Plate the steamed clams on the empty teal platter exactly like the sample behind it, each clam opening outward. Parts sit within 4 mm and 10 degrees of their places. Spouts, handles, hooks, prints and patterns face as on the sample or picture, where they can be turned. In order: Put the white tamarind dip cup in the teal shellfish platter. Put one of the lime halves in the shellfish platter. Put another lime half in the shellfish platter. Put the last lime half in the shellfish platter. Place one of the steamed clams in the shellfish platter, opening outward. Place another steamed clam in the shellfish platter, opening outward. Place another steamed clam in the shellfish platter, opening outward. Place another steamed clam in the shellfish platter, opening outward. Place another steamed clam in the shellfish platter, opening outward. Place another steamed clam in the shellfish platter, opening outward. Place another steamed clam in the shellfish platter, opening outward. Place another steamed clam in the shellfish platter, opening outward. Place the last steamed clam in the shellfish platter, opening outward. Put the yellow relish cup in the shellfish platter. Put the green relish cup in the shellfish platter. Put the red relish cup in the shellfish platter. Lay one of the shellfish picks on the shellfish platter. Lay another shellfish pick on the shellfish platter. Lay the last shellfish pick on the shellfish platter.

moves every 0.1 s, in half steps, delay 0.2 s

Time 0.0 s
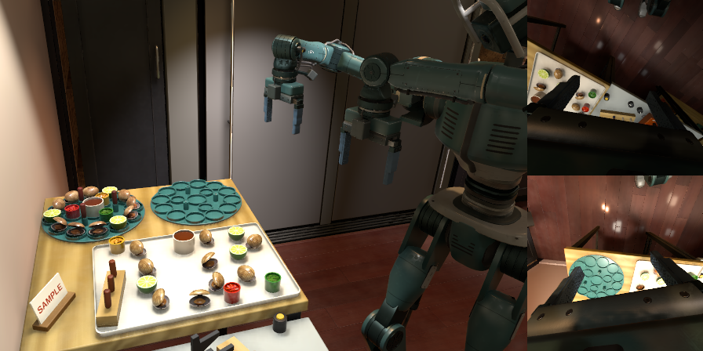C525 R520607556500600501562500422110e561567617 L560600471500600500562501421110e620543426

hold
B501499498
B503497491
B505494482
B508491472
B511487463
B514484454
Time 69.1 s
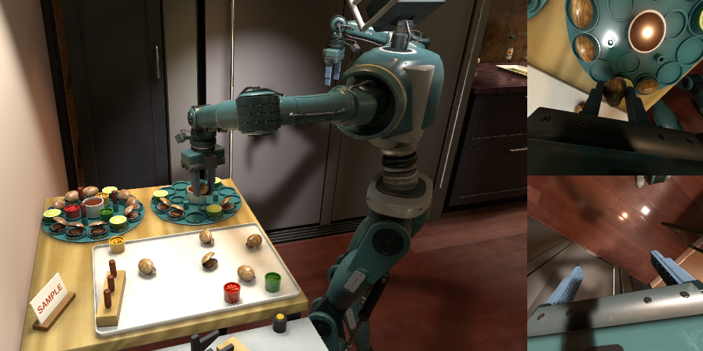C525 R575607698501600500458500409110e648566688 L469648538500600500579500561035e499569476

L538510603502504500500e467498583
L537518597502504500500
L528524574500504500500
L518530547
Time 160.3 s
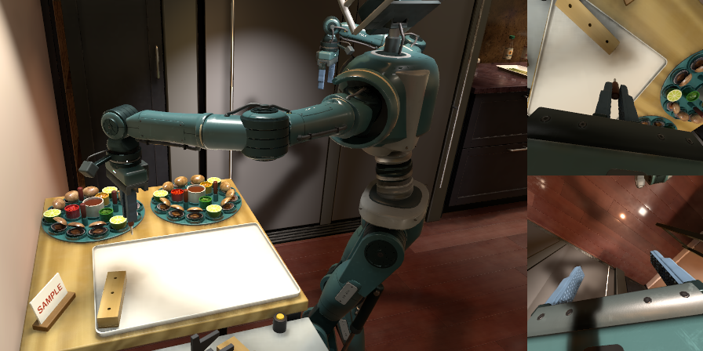C525 R567607683501600500458500409110e639567674 L435630470500600499439501579012e505570444

L520504611
L520502611500502500500
L518502611
L518502611
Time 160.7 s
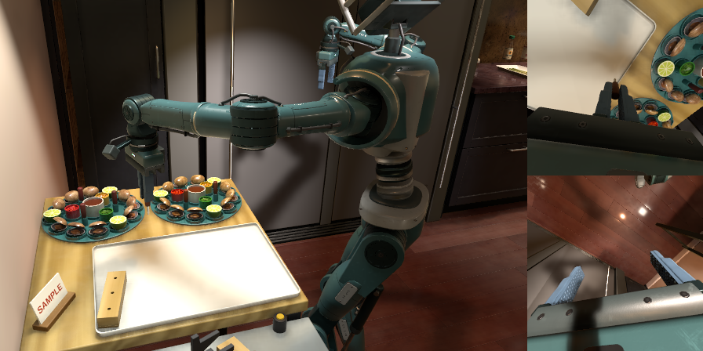C525 R567607683501600500458500409110e639567674 L439631494500600500440500580012e499568450

L520502611502502500500e464486559
L520502611e465484566
L518502611
L518502611500502500500
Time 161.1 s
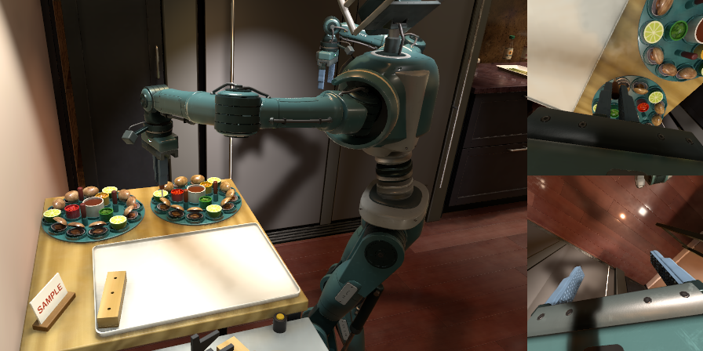C525 R567607683501600500458500409110e639567674 L444631520500600500441500581012e490565465

L518504611
L520506611
L518512609502502500500
L516532600
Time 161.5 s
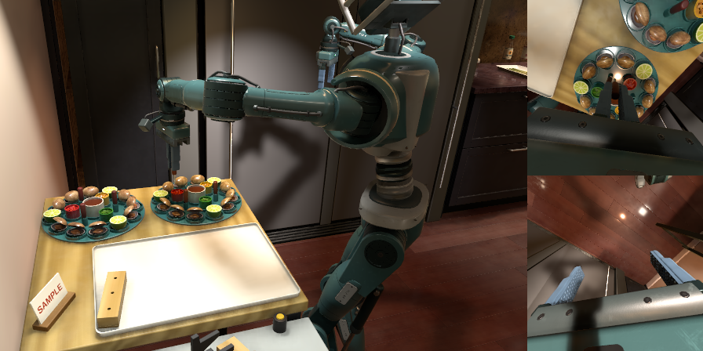C525 R567607683501600500458501409110e639567674 L447632541500600499442500581012e485564477

L515552586
L510558556e494524554
L504550526500502500500e497520532
L501530506e500510510
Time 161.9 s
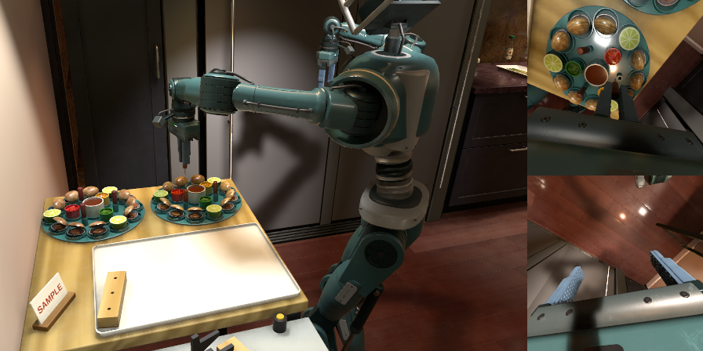C525 R567607683501600500458500409110e639567674 L451640563500600500442500582012e481569498

hold
hold
L500500498
hold
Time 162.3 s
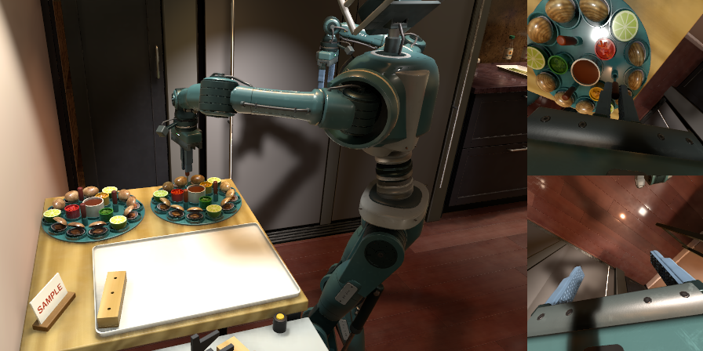C525 R567607683501600500458500409110e639567674 L451645565500600500443500582012e481570499

hold
L500508500
L502518500
L502522500
L500522500
L498520500
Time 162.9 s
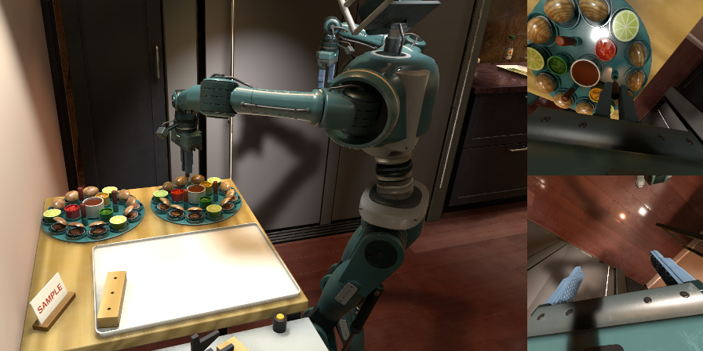C525 R567607683501600500458500409110e639567674 L451647565500600500443500582012e480571499

L500522500
L500520500
L500518500500500500511
L500512500
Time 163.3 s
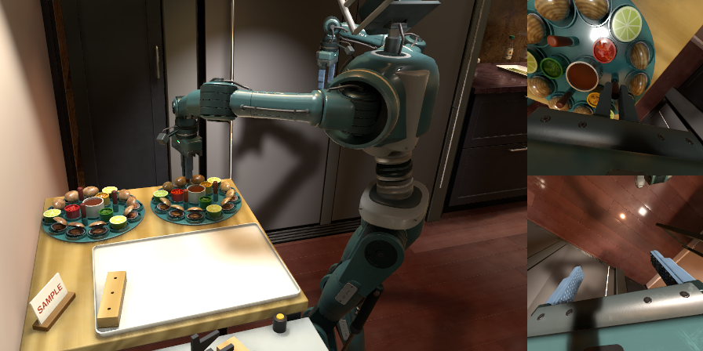C525 R567607683501600500458500409110e639567674 L451652565500600500443500582012e480573500

hold
hold
hold
hold
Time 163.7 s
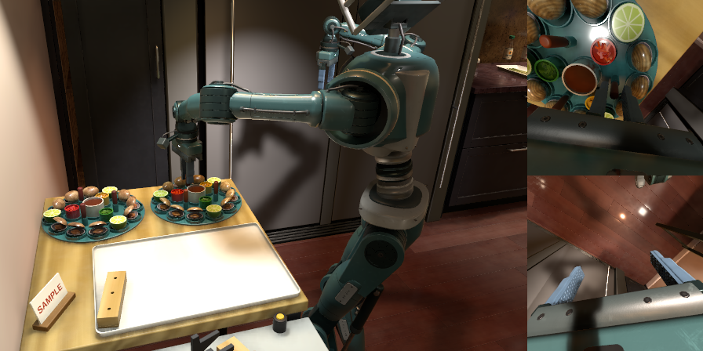C525 R567607683501600500458500409110e639567674 L451654565500600500443500582023e480575501

hold
hold
hold
L500482500
